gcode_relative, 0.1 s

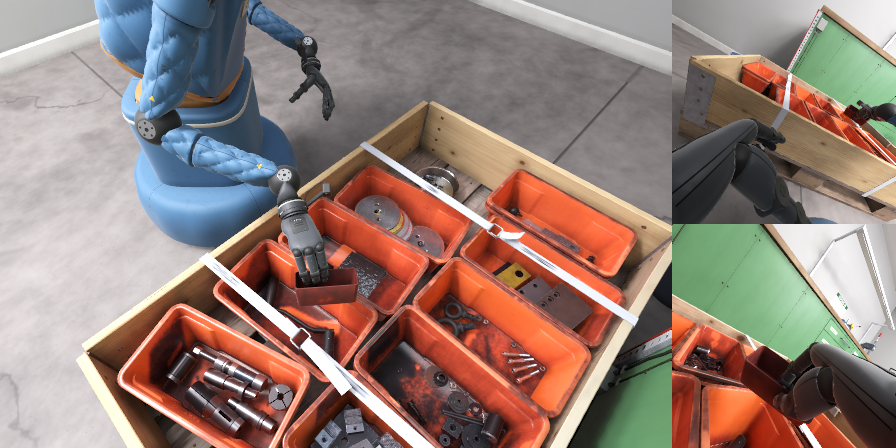R 394 -601 247, 21 -52 -83, 20 -80 56, 0, tips 17 40 123, 24 54 124, 6 52 124, -13 50 121. L 346 39 211, -43 -79 -44, -90 41 13, 96, tips 17 13 122, 29 -106 124, 6 -107 125, -18 -107 121. Camera 423 -998 965, 1 60 -80, 100 -1 0

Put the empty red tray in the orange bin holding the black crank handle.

T1 G91 G1 X0.1 Y0.6 Z-3.4 A2.5 B0.0 C0.0 S0.0
